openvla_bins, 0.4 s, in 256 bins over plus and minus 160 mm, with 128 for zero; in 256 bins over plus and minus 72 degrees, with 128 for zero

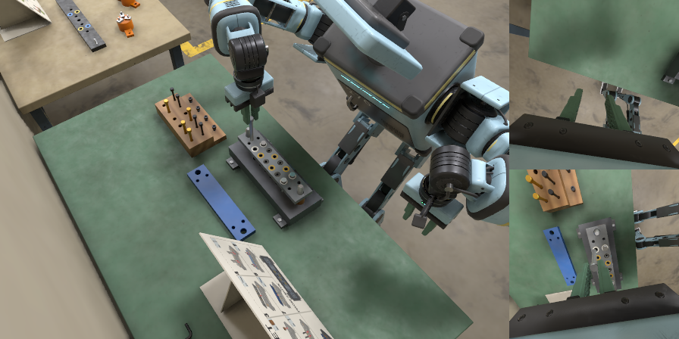R -10 -136 1066, 3 56 83, 82 -48 30, 15. L 371 120 943, 3 57 82, -65 -61 45, 42. Base. Camera 1028, -3 -57 -82

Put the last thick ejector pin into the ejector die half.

134 142 143 128 128 128 1 128 128 128 128 128 128 98 128 128 128
